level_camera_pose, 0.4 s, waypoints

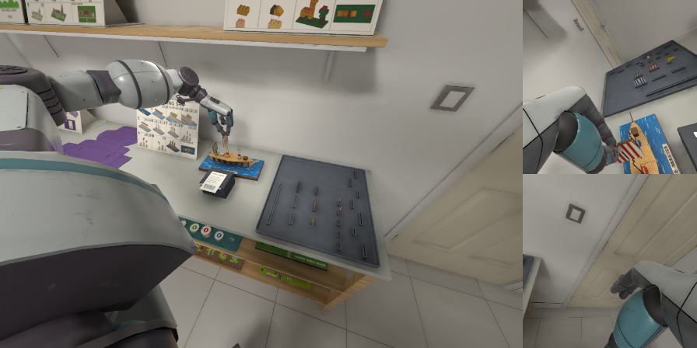R 556 143 93, 0 100 0, 74 0 68, 119, tips 21 -14 152, 30 130 154, 6 130 155. L -170 431 734, 9 100 -2, -100 9 1, 0, tips 22 -48 153, 25 -67 155, 9 -55 82. Base. Head 48 44. Camera 640, 0 69 72, 100 0 0
R639536273500600500574500568119t500500500i500500500m500500500 L458608433509600498400509501000t500500500i500500500m500500500 B500500500 E500500

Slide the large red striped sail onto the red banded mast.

L457609433510599497401510503001t501495498i501505498m500500501
